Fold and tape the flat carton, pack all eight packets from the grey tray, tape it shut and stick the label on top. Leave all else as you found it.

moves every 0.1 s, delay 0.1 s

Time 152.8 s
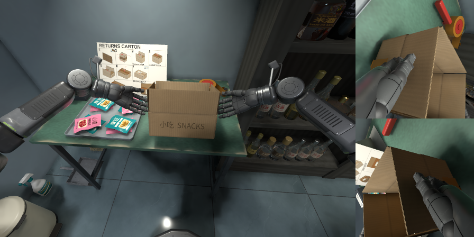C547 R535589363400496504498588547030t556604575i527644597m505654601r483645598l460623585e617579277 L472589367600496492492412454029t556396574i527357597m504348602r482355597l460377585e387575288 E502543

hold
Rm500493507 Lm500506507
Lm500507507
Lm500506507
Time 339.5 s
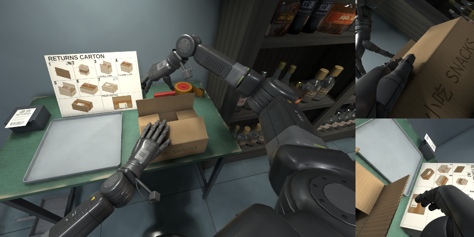C546 R483597388496596527401500485096t515488623i521605624m504607625r487607622l472604602e570566337 L482632338510571570456566439030t555396574i525357598m503345600r481354596l460377584e411616234 E468542

R501520490 L501517492499500501500i501507506m501502502r501501501
R505510480 Li502507506m501502502
R507502472 Li503507507
R508500469 Li504507507m501502502
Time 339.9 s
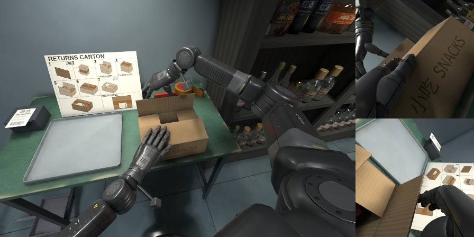C546 R485603381496596527401500485096t513488623i521605624m504607625r487607622l472604602e575569335 L483636336510571570456567439029t555396574i524357597m504346602r482355597l460377585e414620230 E468542

R507504469t503499500
R506507470
R505511472t506500501 L499504498497499501500i504507507
R505514476t507500501 L499504497494499501500
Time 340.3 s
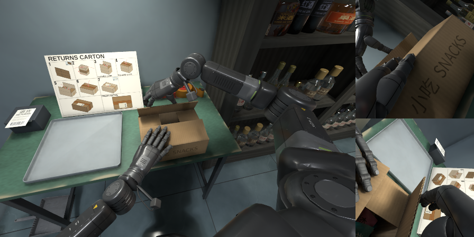C546 R487606371496596528401500485096t510488622i519605624m504607625r487607622l472604602e581570332 L483636336511570570456567440029t556396574i526357597m506347602r482355597l460377585e414620229 E468542

R504517479t509500500i503501500e513500493 L499504496489499500500t499500501i503507507m499501502
R503519484t510500500 L500504494484500498500e482476522
R502519488t510500500 L501504492481500497500e481474524
R501520491t510500500i503500500 L501505491481500498500t499500501m499500500e484475523
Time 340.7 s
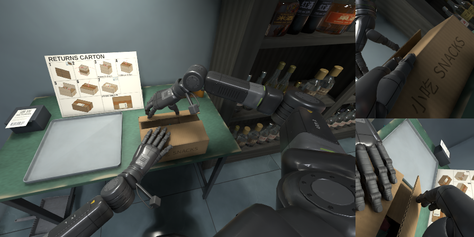C545 R489613365496596528401500485096t513487622i520606624m504607625r487607622l472604602e586571330 L483636334514580558459558430029t556396574i527357597m505347602r482355597l460377585e408613236 E468542

R501520494t509500501i503500500 L501505491481500498500
R501520496i503500500 L501505491482500498500t500501501m499500500
R500516497t505501501 L501506492486500499500t499500501m499500500
Li502507507m499500500
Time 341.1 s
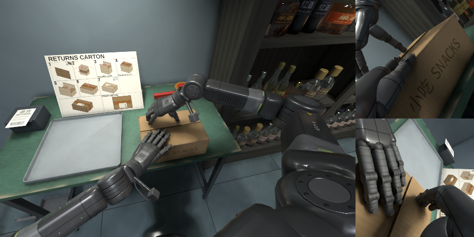C546 R489619363495596528401499486096t519487623i521607624m504606625r487607622l472604602e587572329 L484637331518589541462545419031t556397575i527356596m504345601r482355596l460377585e404606241 E468542

R500506498t502502500
L500507497496501502500
Rt501502501i503499501 Lt501500500i503508509l500501501
Rt502503501 Lr500502503
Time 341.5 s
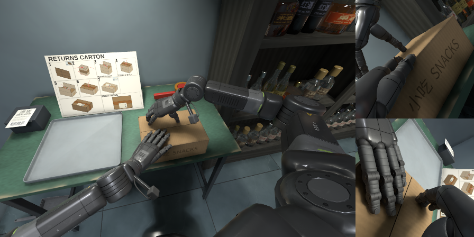C545 R489619363495596528401499486096t518486622i521607624m504607625r487607622l472604602e587573329 L484637330519590540462544419031t556396575i527356595m504344600r482354596l460377584e404606242 E468542

Rt501503501 Lm500502502l501501501
R500502499t501503501i503499500 L500503497
R501489499t500504501 L500490497t499500500m500503502r501503503
R503474500i503499500 L498475495m500505504r501502503l500501501
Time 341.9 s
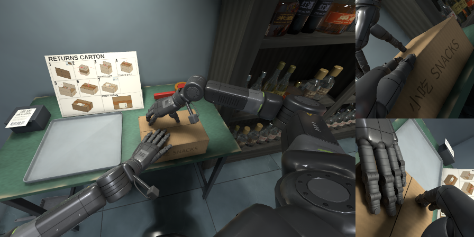C546 R489619363495596527401499486096t517487623i521605624m504606625r487607622l472604602e587572329 L484636330519590539462544419031t557397575i527356597m504345600r482354597l460377585e404605242 E468542

R511460502t499503501 L495461488m500502502r501502502l499500500e485476509
R518455503i501502499 L491455480i500504503m500499500e480473504
R524453504i500504498 L487453476i498497496m500499500r499501501l500499500e478472499
R525455503499501500500t499499500i499505498 L483454476499499500500i498494494m500499500e477474495
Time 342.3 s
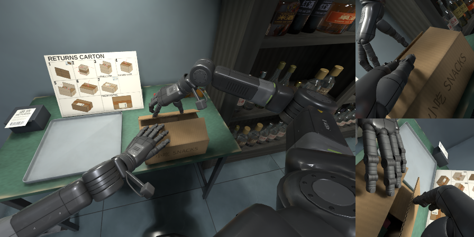C546 R496601364496596527401500485096t516491624i523601626m504606625r487607622l472604602e591566327 L481618324518591538461542418026t556396575i529364604m504347602r483357599l460377585e396595243 E468542

R523463498498501501500t499498499i498505498 L475459479499495500500i498493493r499499499
R518473493497501503500t499498499 L466468483498491500500r500499499
R514483487496500504500 L455476488498487500500
R510491483495500505500 L449483492498484500500
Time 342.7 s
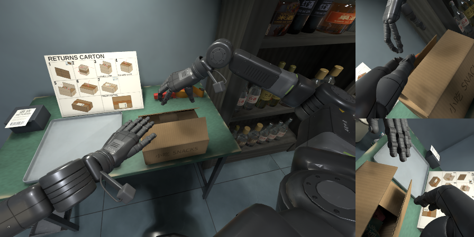C546 R504589362493597524401496487096t515488623i521602626m504606625r487607622l472604602e598561323 L467605317514592538471540413030t556396575i527357597m504346602r483355598l460377585e387588237 E468542

R508495480494500505500 L445487494498482500500e481486475
R507496480494500506500 L444488495497481500500m500500499
R508496479494500506500 L443488496497481500500
R508496480494501506500 L444488496498481500500m500500499
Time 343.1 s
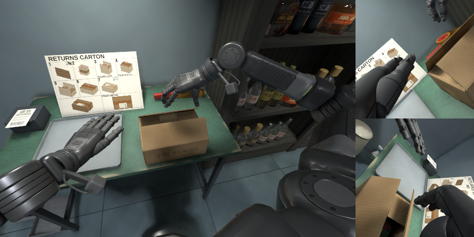C546 R507588355486598517402488487096t515488623i521602625m504606625r487607622l472604602e603559319 L447600315505593537492538408030t556396575i527357597m504347603r483355598l460377585e381584229 E468542

R508496480494501506500 L444488495498481500500
R507496479494500506500 L443488495498481500500
R507496479494500505500 L444488496498481500500e490484482
R507497480494500505500 L443488496498481501500
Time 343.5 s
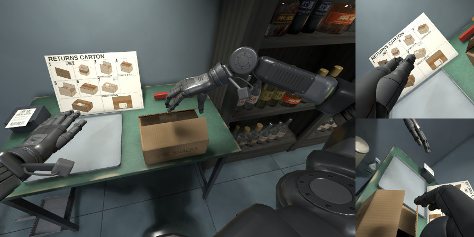C546 R510587347477597509403478489096t515488623i521602625m504606625r487607622l472604602e610555312 L424596314496594535517535408030t556396575i527357597m504347602r483355598l460377585e376579220 E468542

R507497480494500506500 L443487496498481501500
R508497480494500506500 L443488496498481500500
R508496479494500506500 L443488496498481500500
R507497481495500505500 L448489496498483500500
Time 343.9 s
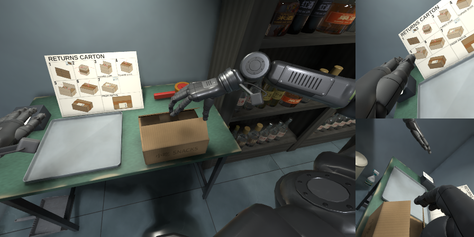C546 R513585339470595501405470491096t515488623i521602625m504606625r487607622l472604602e615550304 L401591312487595530541532415030t556396575i527357597m504347602r483355598l460377585e373574214 E468542

R504498489497500503500 L468493497498489500500
R501499496498500501500 L489497499
hold
L500500501
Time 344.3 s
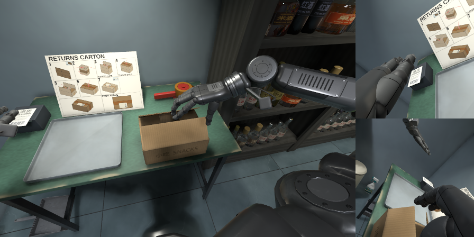C545 R514585335466594497406466493096t515488623i521602625m504606625r487607622l472604602e618547299 L390589311484595526552530420030t556396575i527357597m504347602r483355598l460377585e373572212 E468542

Ll500499498
R499499499 Lt504502501i500502503m500500501
Lt520521513i498511511m500507507r500503503
Lt520550532i496522520m500523518r502512511l501501502
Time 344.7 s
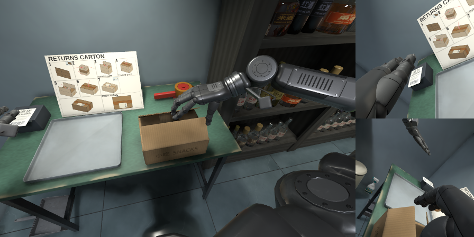C546 R514585335466594497406466493096t515488623i521602625m504606625r487607622l472604602e618547299 L390589312484595526551531420031t558398575i527357598m504346602r483355598l461378586e373572212 E468542

Lt497578545i495530522m500533520r503519516l505508508
Lt452591539i496522514m500533515r504527518l509513512
Lt446569521i498518509m500526507r503521511l509515513
Lt456541503r502519508l506511508
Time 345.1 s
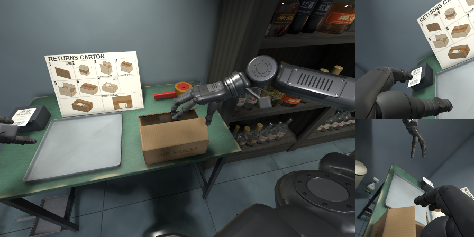C546 R514585335466594497406466493096t515488623i521602625m504606625r487607622l472604602e618547299 L390589312484595526551531420084t548485625i521388621m504383624r486379617l467387596e373572212 E468542

Lt481518497l503505504
Rt500498500l500499501 Lt491507498l502502501
Rt507502501i500506498m500501500 Lt496503499l501501501
Rt537526501i501514494m500508499r500504499l500501500 Ll501500500
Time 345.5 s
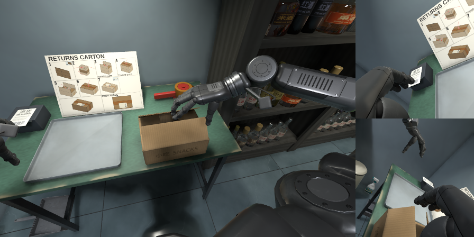C546 R514585335466594497406466493096t515488623i521602625m504606625r487607622l472604602e618547299 L390589312484595526551531420096t517512623i521394624m504393625r488393622l472396602e373572212 E468542

Rt558558487i504529484m500523495r499512496l497505497
Rt551584467i505535476m500539483r497528485l493512491
Rt511589453i505529477m500536479r496531480l491514488
Rt483564462i503517483r496522483l492512488
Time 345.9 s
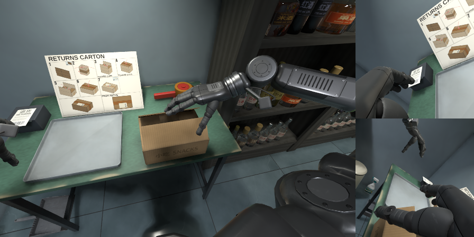C546 R514585335466594497406466493066t580554603i525633608m504638615r486627613l467611598e618547299 L390589312484595526551531420096t515512623i521394624m504393625r488393622l473396603e373572212 E468542

Rt477534480i501506493m500509491r498511489
Rt488511494r499505495
Rt494504499i500503497l498504495
R500496499e500498500 L500495499e502502500
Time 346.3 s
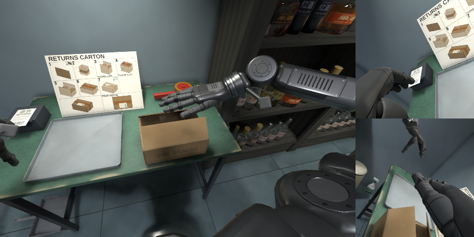C546 R514585335466594497406466493029t558602575i526641601m504653602r483645598l462618591e618547299 L390589312484595526551531420096t515512623i521394624m504393625r488393622l473397603e373572212 E468542

R500488499t498501499r500501499e501489499 L500487499501500501500e507507502
R500479499501500500500i500501499r500501498l499503496e501480499 L500478499e512508504
R500475499i500501499e500475500 L499475499e514506505
R499474499i500501498e500476500 L499475499e515504507
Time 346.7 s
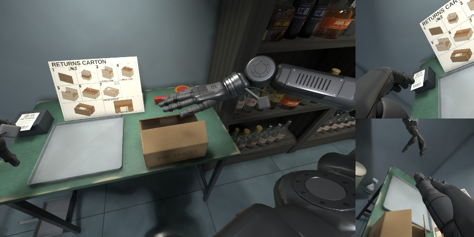C544 R513585337466594498406466493029t556604574i527643598m504653602r483644598l461619590e616547302 L388588314483595527551532420096t515512623i521394624m504393625r488393622l473397603e375581216 E468542

R499479499r500501498e500479501 L499481500e515505507
R499487500e500484501 L500489500e516509506
R499495501i500500499e499492501 L499497500e513512505
R499500500i500500499e499498501
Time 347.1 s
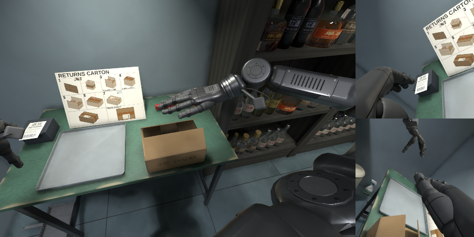C544 R511586339466594498406466493028t556604574i526641600m504653602r483643600l461619589e615548304 L387590316483595527551532420096t515512623i521394624m504393625r488393622l473397603e380591220 E468542

Rr499502497
Ri500501499 L499497500500500499500
Ri501504495
hold
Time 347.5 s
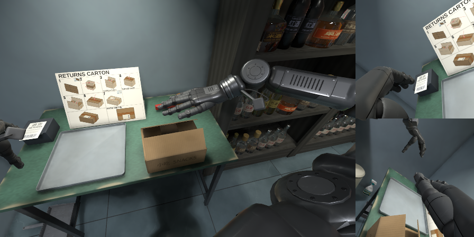C544 R511586339466594498406466493028t556604574i526640602m504653602r482642601l461620589e615547304 L387590316484595526551531420096t515512623i521394624m504393625r488393622l473397603e380592220 E468542

Rr500503496 B502498495
B505493485
Ri500503496 B509487471
B513482459
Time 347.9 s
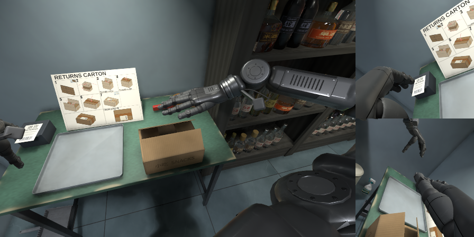C543 R512586339466594498406466493028t556604574i527640601m504653602r483642601l461620589e615547305 L387590316484595527551531420096t515512623i521394624m504393625r488393622l473397603e380592220 E468542

B517477448
B519472440
B521468432
B522466425
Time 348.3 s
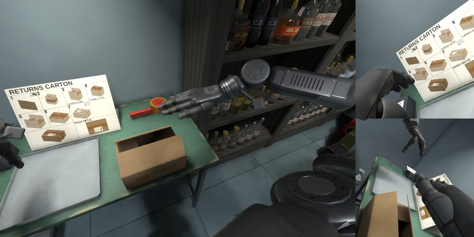C544 R512586339466594498406466493028t556604574i526640601m504653602r483642601l461620589e613547305 L387590316484595526551531420096t515512623i521394624m504393625r488393622l473397603e380592216 E468542

B524464421
L501499499 B524463419
B525463418
B524463420
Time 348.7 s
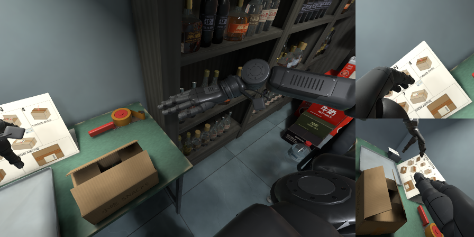C544 R511586339466594498406466493028t556604574i526641601m504653602r483642601l461620589e615547303 L387590316484595526551531420096t515512623i521394624m504393625r488393622l473397603e380592220 E468542

B523465423
B521468430
R500498497500500500500 B519472437
B517476447
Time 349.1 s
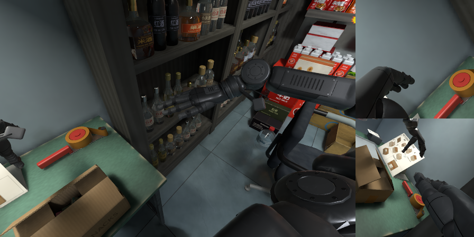C544 R511586338466594497406466493028t556604574i526641601m504653602r483642601l461620589e615547303 L387590315484595526551531420096t515512623i521394624m504393625r488393622l473397603e380592220 E468542

B514480456
B510486468
R499499499 B506492481
hold
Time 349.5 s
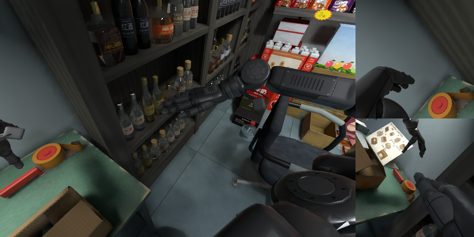C544 R511586338466594497406466493028t556604574i526641601m504653602r483642601l461620589e614547303 L387590315484595526551531420096t515512623i521394624m504393625r488393622l473397603e379591218 E468542

Rl500503497
hold
hold
Rl499502497
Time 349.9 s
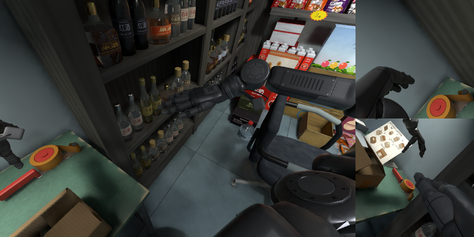C544 R511586339466594498406466493028t556604574i526641601m504653602r483642601l461622586e615547304 L387590316484595526551531420096t515512623i521394624m504393625r488393622l473397603e380592221 E468542

Rl499502497
hold
Rl500501498
hold
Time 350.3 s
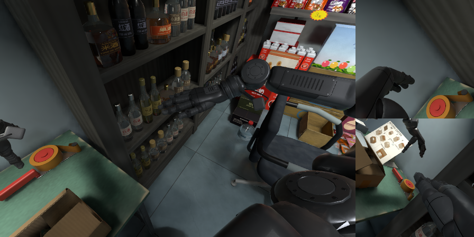C544 R511586339466594497406466493028t556604574i526641601m504653602r483642601l460622586e615547304 L387590316484595526551531420096t515512623i521394624m504393625r488393622l473397603e380592220 E468542

hold
Rl499503497
E510501
E534502
Rl500500499 E567505
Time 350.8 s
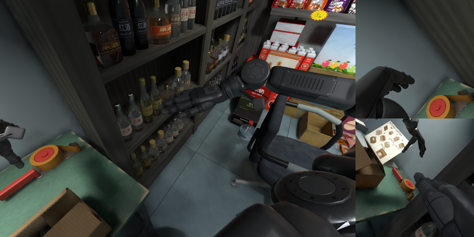C544 R513586339466594498406466494028t556604574i526641601m504653602r483642601l460624584e616547302 L388590318484595526550531419096t515512623i521394624m504393625r488393622l473397603e380592222 E469542

Rl500499501 E601507
E628509
E645510
E649510
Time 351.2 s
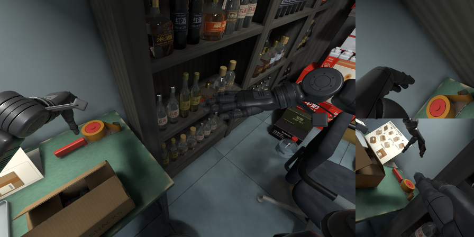C545 R548586329467594509409466525028t556604574i526641600m504653602r483642601l460623585e634547260 L423589349494595530521531407096t515512623i521394624m504393625r488393622l473397603e384591262 E488544

E640510
E617508
E583506
E548503
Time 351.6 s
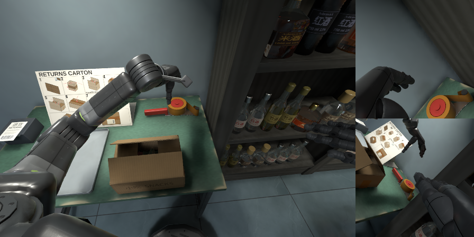C547 R595585285478594526439466572028t556604574i526641600m504653602r483642601l460623585e628546181 L503589372512595528465531411096t515512623i521394624m504393625r488393622l473397603e422590322 E522546

hold
hold
hold
hold
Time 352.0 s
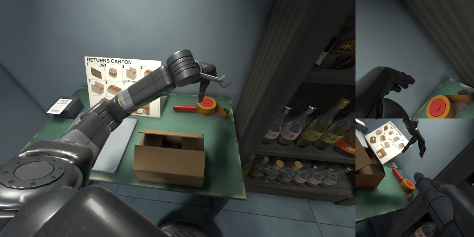C548 R603585269483594529452466581028t556604574i526641600m504653602r483642601l460623585e618546160 L527589370516595526451531418096t515512623i521394624m504393625r488393622l473397603e438590334 E531546

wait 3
L501502502499500500500
L503507504497500501500e503498502
L507514507495500503500e505494504
L509520511493500504500e507493505
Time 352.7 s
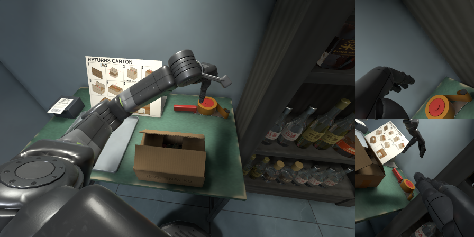C548 R603585269483594529452466581028t556604574i526641600m504653602r483642601l460623585e618546160 L528590370516596524451529418096t515512623i521394624m504393625r488393622l473397603e439590334 E531546

L511525513490500505500e509492505
L510531516489499505500e511491506
L509534519488497505500e512488507
L507536521487496506500e513487508
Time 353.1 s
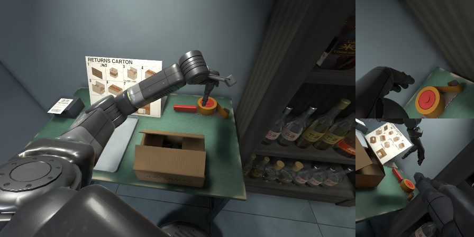C548 R603585269483594529452466581028t556604574i526641600m504653602r483642601l460623585e618546160 L532602376508599510450512414096t515512623i521394624m504393625r488393622l473397603e444585337 E531546

L503535523488495506500e514485508
L498534526489493506500e513484507
L493532529490491505500e513483507
L489528531491489504500e513481507
